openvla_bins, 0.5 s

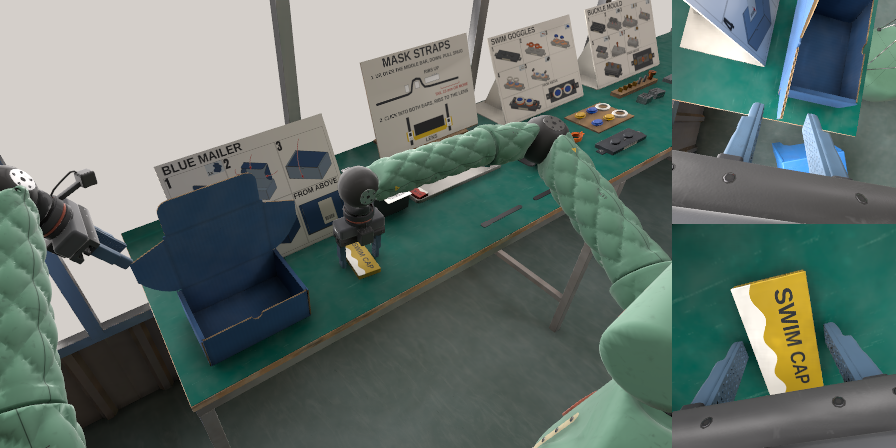R 56 79 1096, 4 76 65, 91 -29 28, 76. L -390 54 821, 47 46 75, 54 53 -66, 40. Base. Camera 782, -4 -76 -64

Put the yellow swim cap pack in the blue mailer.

128 128 128 128 128 128 109 128 128 128 128 128 128 93 128 128 128
